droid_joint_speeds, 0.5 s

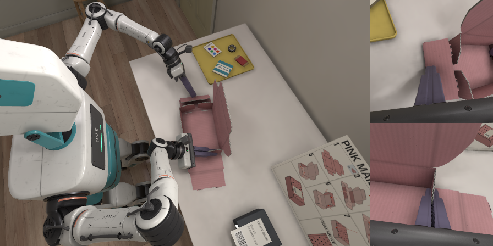R joints 118 10 -132 121 -135 73 132, 527 -79 19, 81 -8 -59, -9 -100 0, 2. L joints 99 69 -102 112 -78 48 40, 503 207 33, 36 -51 -78, -8 -85 52, 0. Torso joints 216. Base. Camera 401 -265 863, 4 38 -93, 98 -20 -4

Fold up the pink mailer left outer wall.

[0.00, 0.00, 0.00, 0.00, 0.00, 0.00, 0.00, 0.97, 0.29, -0.41, -0.26, 0.15, -0.76, 0.55, 0.61, 1.00, -0.001, 0.000, 0.000, 0.000]
